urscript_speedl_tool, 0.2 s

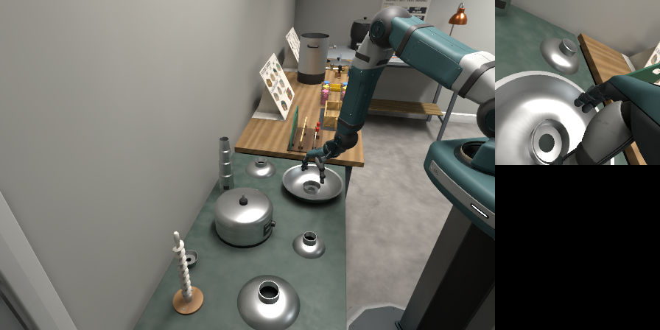R 251 704 1007, 0 100 0, -50 0 87, 87, tips 15 -4 124, 24 98 126, 6 98 125. Base. Camera 785, 0 55 84, 100 1 0

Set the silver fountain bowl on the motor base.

speedl(in_tool([0.000, 0.000, 0.024, 0.00, 0.00, 0.00]), a=5)
rq_move(26)
set_thumb([0.000, 0.013, 0.000])
set_index([0.000, -0.008, -0.002])
set_middle([0.000, -0.013, 0.000])
set_base([0.000, 0.000, 0.00])
